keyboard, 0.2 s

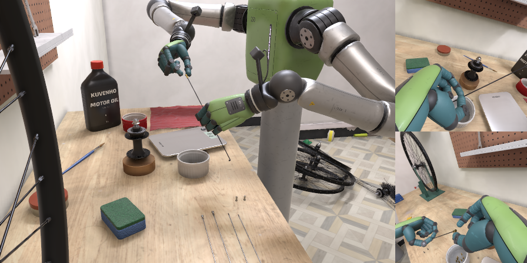R -39 210 937, 42 57 -71, -79 -16 -59, 4, tips 15 33 124, 15 60 126, 7 43 74, -10 41 66, -21 39 59. L 24 310 822, -38 64 67, 88 1 48, 0, tips 18 -39 106, 19 -51 108, 7 -44 68, -10 -42 60, -22 -40 54. Camera 469, 0 38 92, 100 0 0

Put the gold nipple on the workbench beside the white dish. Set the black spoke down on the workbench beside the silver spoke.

R> a1 f1 w1 i10 e15 l18
